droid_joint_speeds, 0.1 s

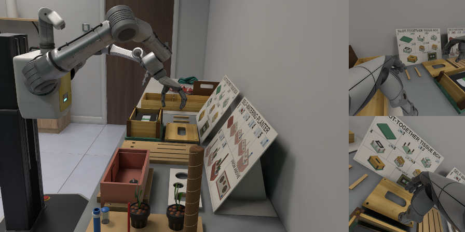R joints 122 39 -112 95 -95 60 -86, 635 -25 150, 0 -1 -100, 98 -20 0, 68, tips 12 9 134, 25 93 135, 6 94 135, -11 94 131. L joints 52 98 -57 109 -55 35 -165, 554 301 176, -6 -58 -81, -99 12 -1, 104, tips 8 13 132, 25 -114 134, 7 -114 134, -11 -116 130. Torso joints 572. Base. Camera 492 -1413 539, 11 95 -30, 99 -9 5

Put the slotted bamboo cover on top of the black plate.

[-0.29, -0.09, -0.07, -0.03, -0.29, -0.23, 0.01, 0.34, 0.000, 0.000, 0.000, 0.000, 0.000, 0.000, 0.000, 0.000, 0.000, 0.000, 0.000, 0.000, -0.01, 0.00, 0.00, 0.00, 0.01, 0.00, -0.01, 0.00, 0.000, 0.000, 0.000, 0.000, 0.000, 0.000, 0.000, 0.000, 0.000, 0.000, 0.000, 0.000, 0.001, 0.000, 0.000, 0.00]
